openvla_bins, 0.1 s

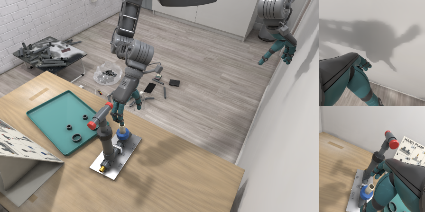R -108 28 808, 6 77 63, -65 51 -57, 80, tips 15 -1 124, 24 94 125, 6 94 125, -10 41 66. L 428 -166 822, -11 69 71, -97 9 -24, 96, tips 15 12 123, 21 -106 124, 4 -106 125, -13 -107 122. Base. Camera 766, 5 -70 -71

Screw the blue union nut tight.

141 123 126 119 136 123 212 128 128 128 128 128 128 128 128 128 128 128 128 128 128 128 128 128 128 255 128 128 128 128 128 128 128 128 128 128 128 128 128 128 128
